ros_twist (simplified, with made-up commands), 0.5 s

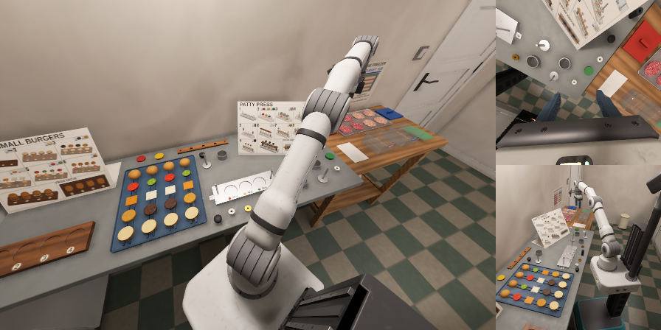R 189 -674 323, -8 -3 -100, 26 -97 1, 68. Base. Head -43 47. Camera -19 95 690, 50 -47 -73, -68 -73 0

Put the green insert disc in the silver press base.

twist: {linear: {x: -0.135, y: -0.079, z: -0.121}, angular: {x: -0.02, y: -0.17, z: -1.13}}
gripper: {position: 0.068}
cmd_vel: {linear: {x: 0.000, y: 0.000}, angular: {z: 0.000}}
head: {pan: 0.00, tilt: 0.00}
